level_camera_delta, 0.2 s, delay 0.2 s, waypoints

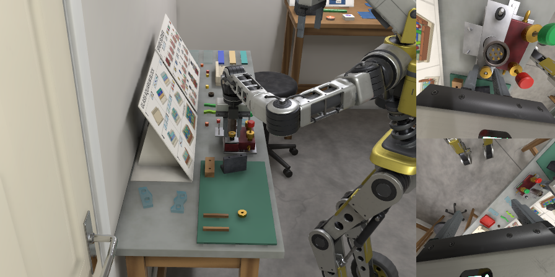R 349 526 1572, 0 100 0, -62 0 -78, 110. L 89 815 1364, 0 100 0, 100 0 -2, 31. Camera 889, 1 52 85, 100 -1 0

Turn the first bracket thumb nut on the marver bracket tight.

R500500500 L500500500500501500469
